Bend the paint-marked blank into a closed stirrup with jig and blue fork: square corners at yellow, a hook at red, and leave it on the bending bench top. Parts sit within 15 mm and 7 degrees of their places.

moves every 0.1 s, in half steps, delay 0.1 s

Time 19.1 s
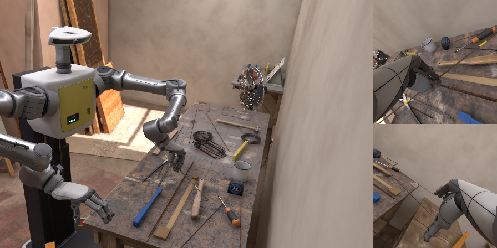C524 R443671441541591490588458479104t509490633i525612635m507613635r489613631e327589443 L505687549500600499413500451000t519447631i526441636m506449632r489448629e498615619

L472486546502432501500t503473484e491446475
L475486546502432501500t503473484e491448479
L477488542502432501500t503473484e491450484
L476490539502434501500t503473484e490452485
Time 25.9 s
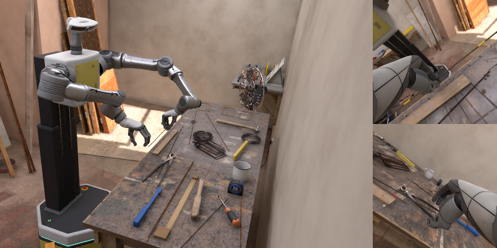C524 R461682595527596495593473477046t514520634i525583635m506581635r489581631e381599539 L494700683501600504591501459000t519447631i525440636m506449632r489448629e476615733

R545518602500504509500t500504500i500497500m500498500 L505502503t503473484
R542518598501506507500t499495501i500501501m500501501 Lt503473484
R537516586502504505500m500501500 L496498503t503473484
R530512571502504505500i500501500e568516560 Lt503473484
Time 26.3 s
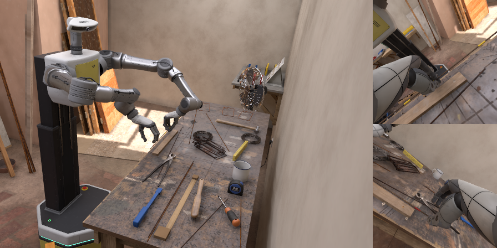C524 R471686615520598494594479473039t514524634i525579635m506580635r489581631e405605552 L495702683501600504591501459000t519447631i525440636m506449632r489448629e476617731

R521508550t500499500 Lt503473484
R512504532501502503500 Lt503473484
R504502514 Lt503473484
Lt503473484
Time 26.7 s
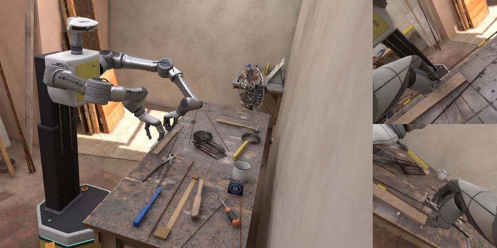C524 R476689627517598495594483471043t514521634i525580635m506581635r489581631e415607562 L495702684501600504591500459000t519447631i525440636m506449632r489448629e476616732

Lt503473484i495526487
Lt503473484
R497498501 Lt503473484
Rt500501500r500499500 Lt503473484
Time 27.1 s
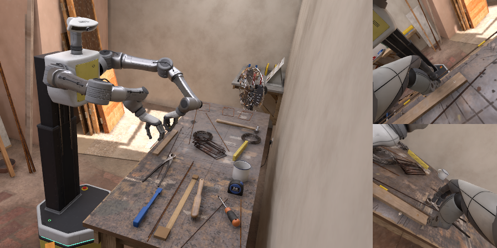C524 R476689627516599495594483471043t514521634i525580635m506581635r489581631e415608562 L495702684501600504591500459000t519447631i525440636m506449632r489448629e476616732

R500502504t501504500i500496500m500496500r500496500 L497500501t503473484
R501508510t501507500i500493500m500493500r500492500 L497502501t503473484
R505520516t502510500i500490500m500490500r500490500 L499508502t503473484
R507528524t500505500i500498500m500499500r500495500 L499514502t503473484
